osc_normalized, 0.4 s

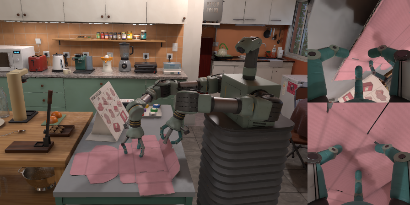R 587 -67 18, 0 0 -100, -100 -1 0, 82, tips 0 -49 146, 43 23 147, -44 24 146. L 423 -44 70, 39 0 -92, 47 86 20, 44, tips 0 30 133, 28 -14 130, -26 -15 132. Base. Camera 719 1150 693, -18 -93 -31, -98 18 2

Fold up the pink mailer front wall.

[0.003, 0.001, -0.002, 0.000, 0.000, 0.000, -0.23, 0.000, 0.000, 0.000, 0.000, 0.000, 0.000, 0.007, 0.001, 0.002, 0.004, 0.002, -0.002, -0.010, 0.004, -0.004, 0.49, 0.000, 0.000, 0.000, -0.007, -0.006, 0.008, 0.000, 0.000, 0.000, 0.000, 0.000, 0.000]
